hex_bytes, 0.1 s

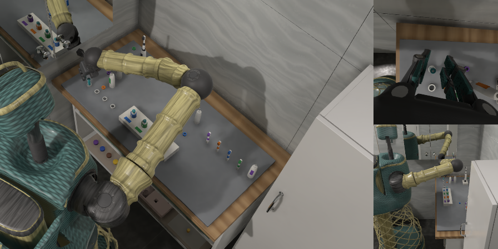R -251 1601 1326, -22 90 38, 86 -1 51, 34. Base. Camera 1688, 10 82 56, 99 -13 0

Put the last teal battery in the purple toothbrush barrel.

7F180081E800800800B30800800800
